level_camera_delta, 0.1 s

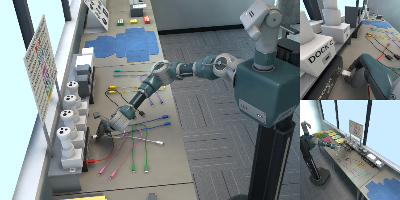R -314 1132 1348, -55 83 -5, -9 0 100, 5, tips 16 32 124, 16 59 126, 7 45 62, -10 43 56, -22 42 51. Base. Camera 1168, -3 57 82, 100 5 0

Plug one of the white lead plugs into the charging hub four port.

R497500499500500501495t501509497i502492497m500500500r500500500l500500500 B500500500
